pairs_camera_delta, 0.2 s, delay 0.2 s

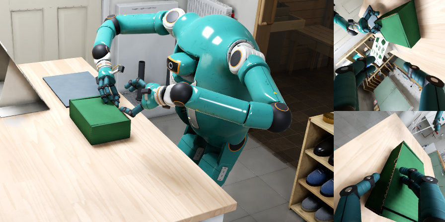R -211 -37 1903, 25 86 -44, -41 -32 -86, 44, tips 0 -30 145, 12 29 147, -12 32 147. L -132 -42 1629, -75 4 66, -26 90 -35, 61, tips 0 40 145, 12 -39 147, -12 -39 146. Base. Camera 900, 7 -89 -44

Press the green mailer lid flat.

R: position x=+2 y=-41 z=-6 rotation rx=+0.3 ry=+0.1 rz=-0.2 grip=-2 thumb thumb_x=+0 thumb_y=+0 thumb_z=+0 index index_x=+0 index_y=+0 index_z=+0 middle middle_x=+0 middle_y=-3 middle_z=-1 | L: position x=+0 y=+0 z=+0 grip=+1 thumb thumb_x=+0 thumb_y=+0 thumb_z=+0 middle middle_x=+0 middle_y=+0 middle_z=+0 | base forward=+0 left=+0 turn_left=+0.0
